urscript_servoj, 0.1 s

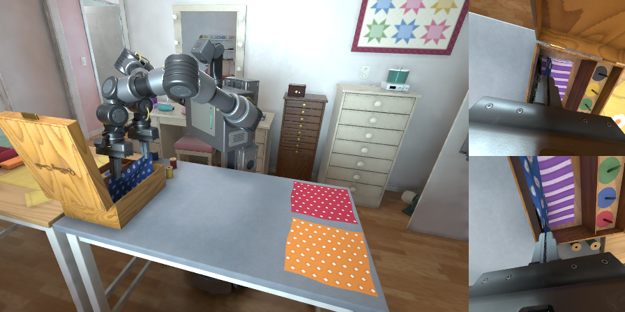R joints 122 -8 -105 93 -67 29 158, 453 63 176, 3 2 -100, 58 -81 0, 2. L joints 122 12 -121 89 -71 22 19, 592 163 176, 14 10 -98, 59 -81 0, 2. Torso joints 657. Base. Camera 735 958 590, -59 -69 -42, -77 64 3
servoj([2.1270, -0.1466, -1.8361, 1.6247, -1.1722, 0.4986, 2.7575]) # right
rq_move(250) # right
servoj([2.1279, 0.2096, -2.1127, 1.5502, -1.2367, 0.3869, 0.3268]) # left
rq_move(251) # left
set_torso([0.657])
set_base([0.000, 0.000, 0.0000])

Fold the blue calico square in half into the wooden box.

servoj([2.1194, -0.1700, -1.8269, 1.6203, -1.1727, 0.4903, 2.7792]) # right
rq_move(255) # right
servoj([2.1278, 0.2415, -2.1097, 1.5971, -1.2347, 0.3652, 0.3403]) # left
rq_move(254) # left
